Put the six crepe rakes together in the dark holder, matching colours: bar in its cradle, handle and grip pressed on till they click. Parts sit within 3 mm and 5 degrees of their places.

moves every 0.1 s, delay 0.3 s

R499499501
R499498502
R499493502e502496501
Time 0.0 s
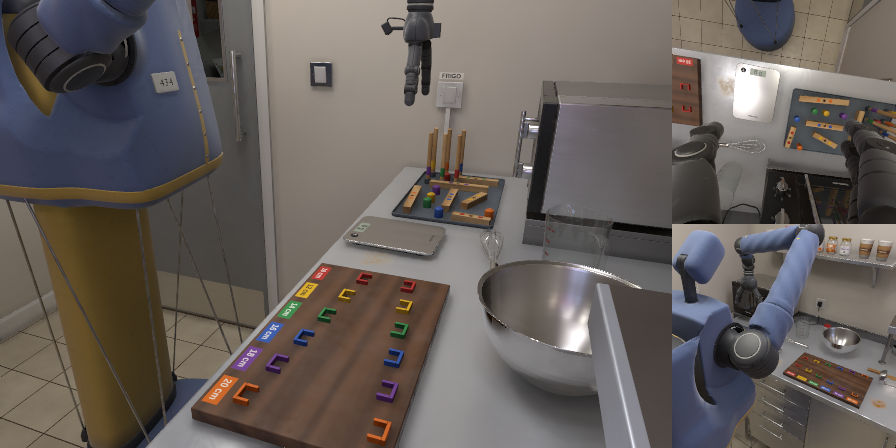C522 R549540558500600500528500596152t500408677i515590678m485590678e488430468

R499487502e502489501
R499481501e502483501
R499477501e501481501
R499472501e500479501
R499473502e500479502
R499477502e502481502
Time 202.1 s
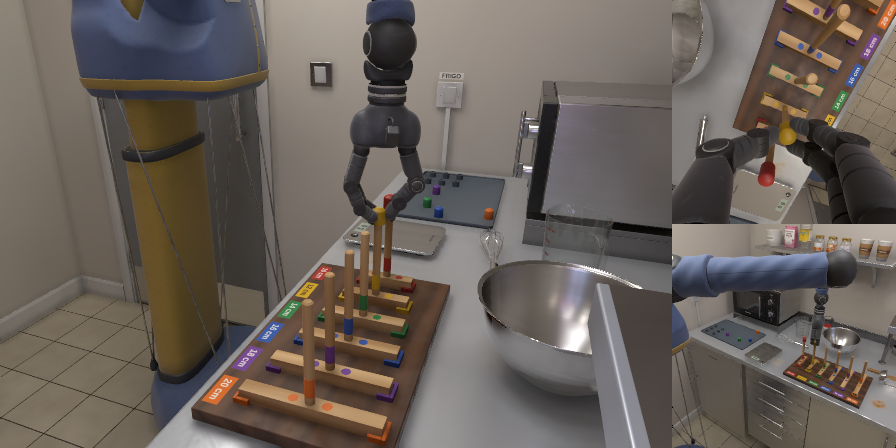C522 R520574448498600500400498502008t500484674i515516676m485514676e421448437

R497502501
R498498502
R498495502
R498494503
hold
hold
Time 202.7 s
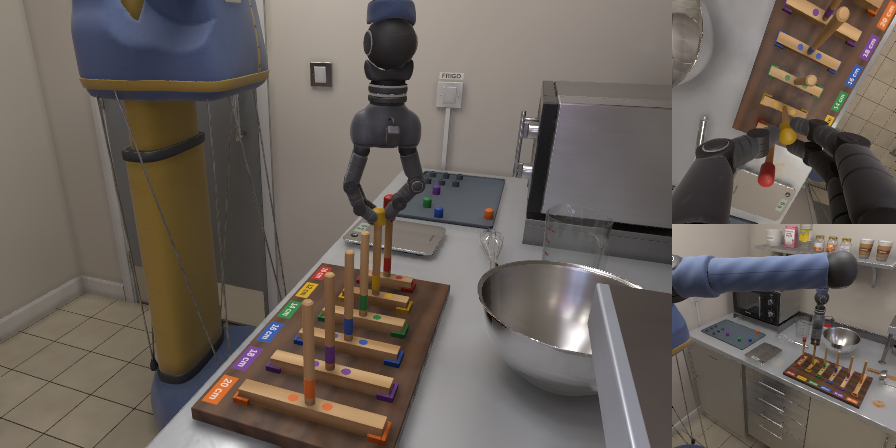C522 R520573448498600500400498502008t500484674i515516676m485514676e421448437

hold
hold
hold
R500501501t500521490i500482493m500483493
R499503501t500507497i500494498m500494498
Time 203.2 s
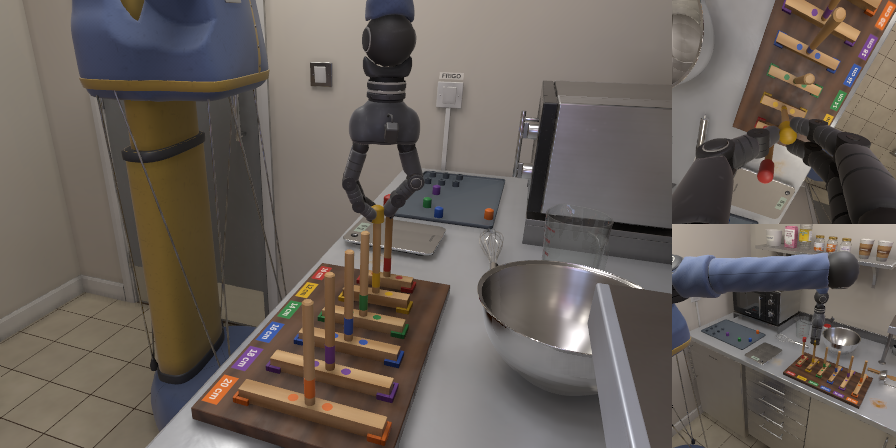C522 R519572448498600500400498502008t500484674i515517676m485514676e420447437

Rt500499500i500501500m500501500
Rt500498500i500502500m500502500
R499499502t500498500i500503500m500504500
R499496502t500497500i500504500m500505500
R500484504t500493501i500507501m500509501
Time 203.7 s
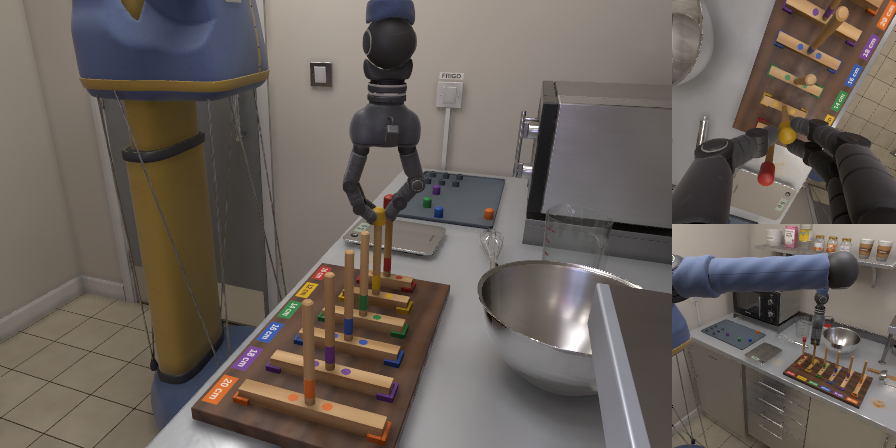C522 R520573448498600500400498502012t500482675i515518677m485515676e420448437

R502473509t500493501
R508473525t500493501i500505501m500507501
R513481541m500504501e520489504
R517492551e530490506
R519500554i500501500e534493507
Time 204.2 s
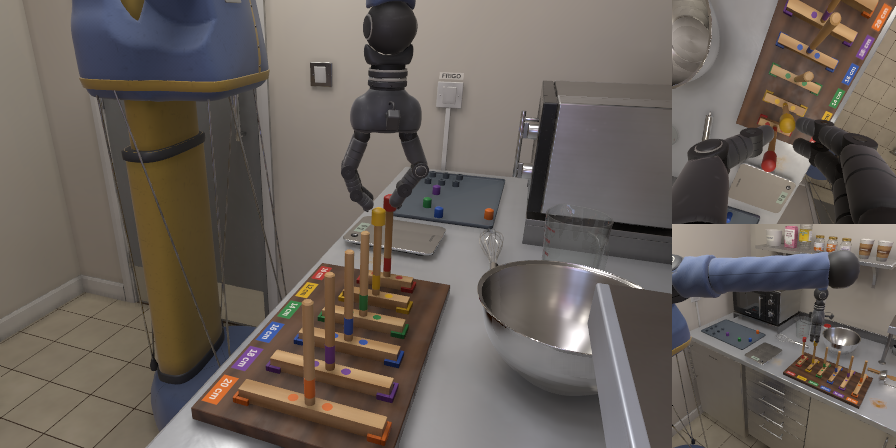C522 R520566450499600500400499502027t500475676i515525678m485524677e419447437

R519506554e534498507
R518507553e537499509
R517508553e538501510
R517508554e538501511
R517510554e540503513
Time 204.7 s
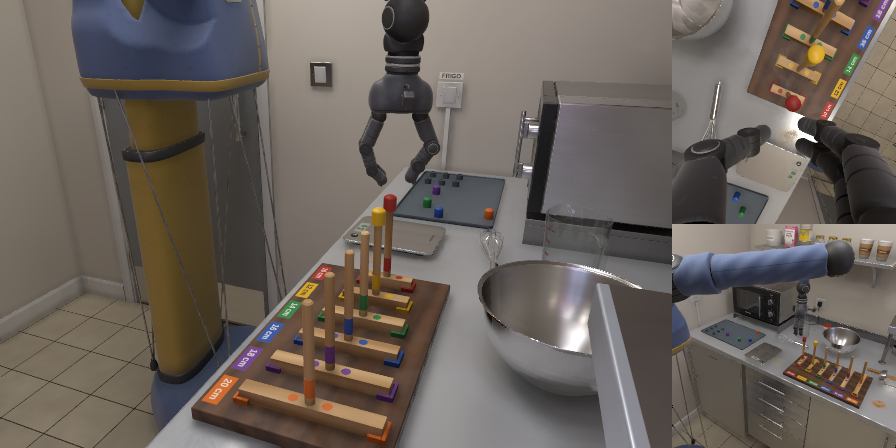C522 R530565477498600500400498502032t500472676i515527678m485527678e434442440

R518511554e540504514
R519512554e543507517
R518513553m500501500e542508518
R517513552e541507520
R518512552501500499500e541509522
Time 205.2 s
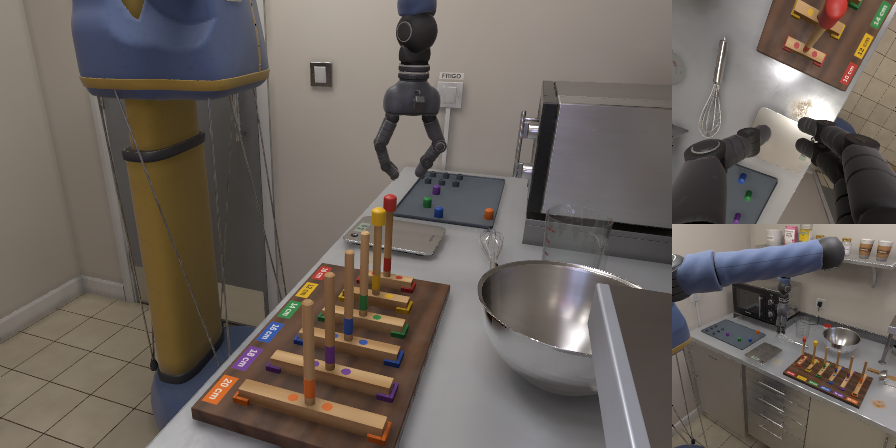C522 R539571504498600500400498502033t500472676i515527678m485527678e456441448

R517512553e541510524
R518512553e541510526
R518513553e540512527
R518512552e539513529
R517512553e539513532
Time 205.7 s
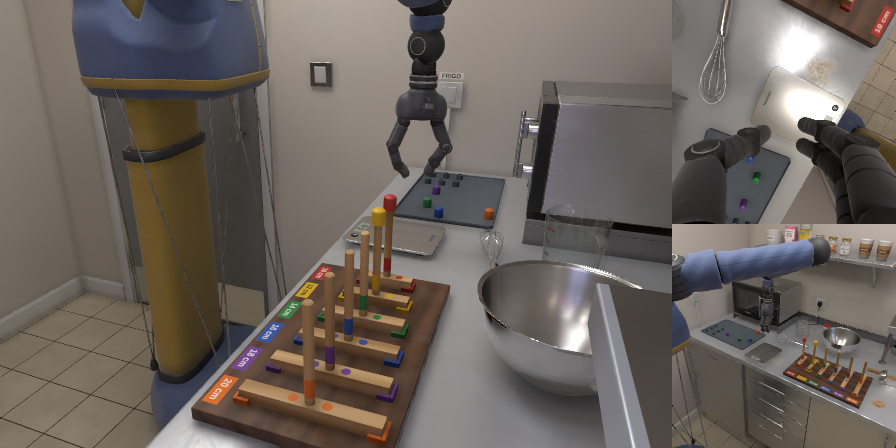C522 R548579531498600500400498502033t500472676i515527678m485528678e480444460

R517513552500500499500e537514533
R518512553e536514535
R518512553e535515537
R518512553e534514539
R516516551
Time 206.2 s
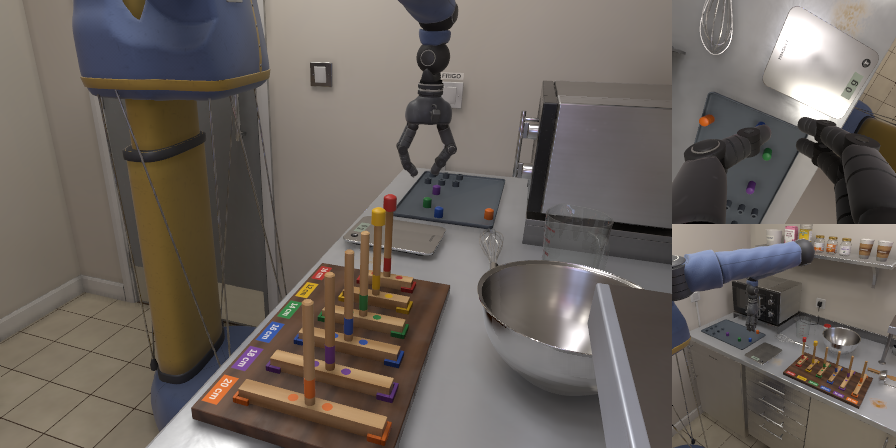C522 R558586559499600500400499502033t500472676i515527678m485528678e502450478

R514525543
R510533533
R506530518
R501521507
R499510501
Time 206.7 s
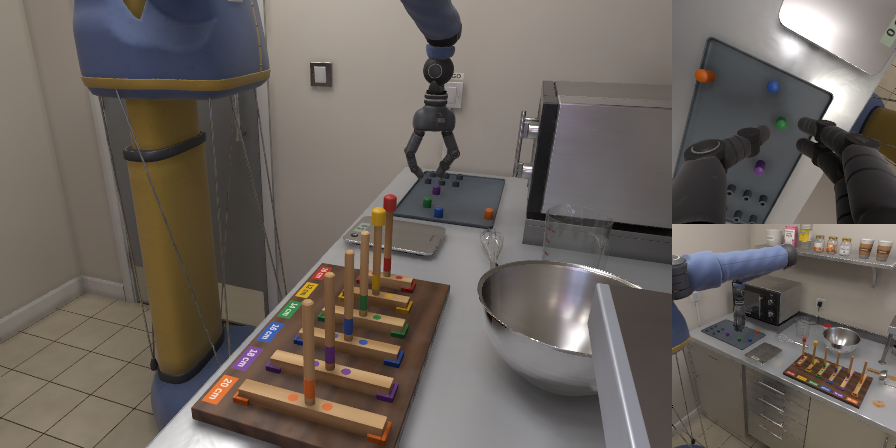C522 R566597583499600500400499502033t500472676i515527678m485528678e519458499

hold
R499499501
hold
hold
hold
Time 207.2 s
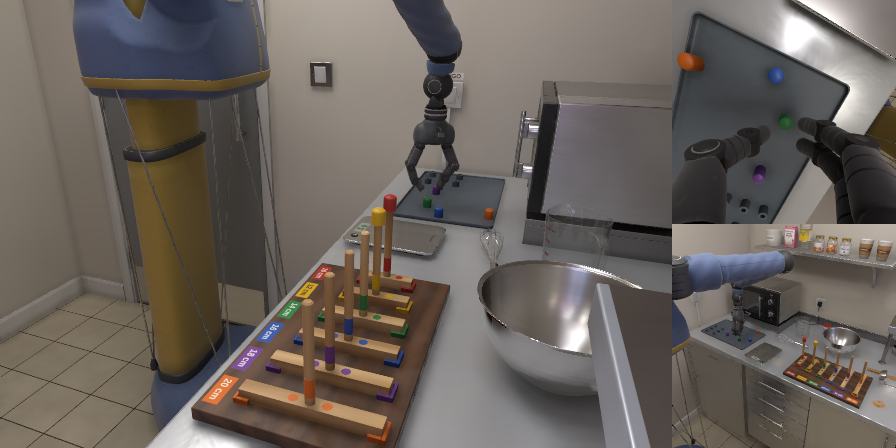C522 R567605586499600500400499502033t500472676i515527678m485528678e522466503

R500505501
R500512502t500503500i500496500m500496500
R499520502t500504500m500495500
R499523502i500496500e503514506
R499519501t500504500i500495500m500495500e503512506
